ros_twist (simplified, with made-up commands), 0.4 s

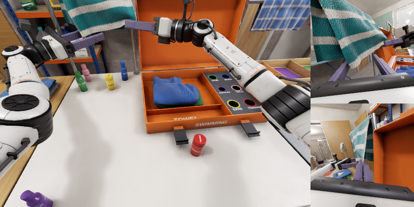R 730 35 1046, 48 88 0, 83 -45 -34, 3. L 776 179 1005, 63 -78 8, -78 -63 0, 88. Base. Head -5 42. Camera 153 -7 1179, 74 -7 -67, -9 -100 0

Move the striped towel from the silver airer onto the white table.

right_twist: {linear: {x: 0.000, y: 0.000, z: 0.000}, angular: {x: 0.00, y: 0.00, z: 0.00}}
right_gripper: {position: 0.000}
left_twist: {linear: {x: -0.026, y: 0.004, z: 0.005}, angular: {x: -0.03, y: 0.11, z: -0.13}}
left_gripper: {position: 0.070}
cmd_vel: {linear: {x: 0.000, y: 0.000}, angular: {z: 0.000}}
head: {pan: 0.00, tilt: 0.00}
